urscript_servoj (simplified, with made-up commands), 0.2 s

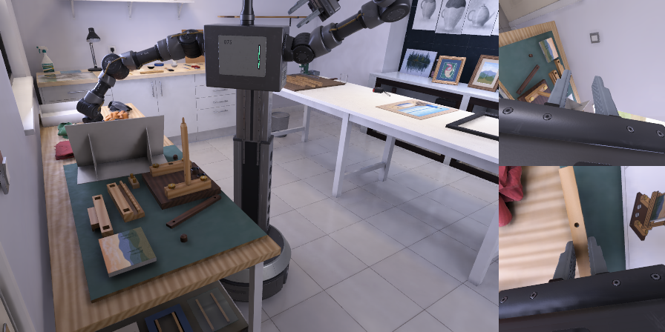R joints 52 70 -115 54 -58 37 118, 188 -655 54, -37 34 -87, 68 73 0, 19. L joints 150 60 -118 108 -41 25 0, 551 280 718, 60 -62 -50, 1 -63 78, 34. Torso joints 920. Base. Camera 1577 409 736, -87 -22 -43, -25 97 1
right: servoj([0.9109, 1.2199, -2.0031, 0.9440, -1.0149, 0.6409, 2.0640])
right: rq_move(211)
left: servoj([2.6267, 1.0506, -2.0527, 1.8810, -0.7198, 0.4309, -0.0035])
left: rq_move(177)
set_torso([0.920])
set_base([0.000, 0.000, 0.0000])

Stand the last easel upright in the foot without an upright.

right: servoj([0.9594, 1.2641, -1.9933, 1.0023, -1.0659, 0.6078, 2.0538])
right: rq_move(254)
left: servoj([2.6258, 1.0498, -2.0529, 1.8798, -0.7192, 0.4311, -0.0038])
set_base([0.000, 0.000, -0.0005])
